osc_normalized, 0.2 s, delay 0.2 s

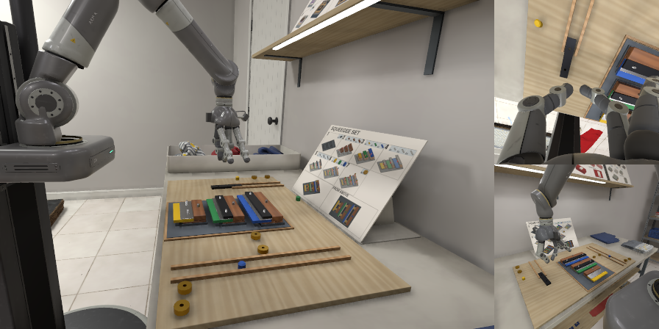R 520 171 148, 0 0 -100, 36 -93 0, 11, tips 0 -19 176, 30 121 161, 0 16 178, -30 122 159. Base. Camera 449 -776 341, 16 96 -23, 99 -16 4

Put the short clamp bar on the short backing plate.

[0.018, 0.042, -0.191, 0.003, 0.007, -0.055, 0.85, 0.000, 0.000, 0.000, 0.000, -0.007, 0.006, 0.000, 0.000, 0.000, 0.000, 0.000, 0.000, 0.000, 0.000, 0.000]
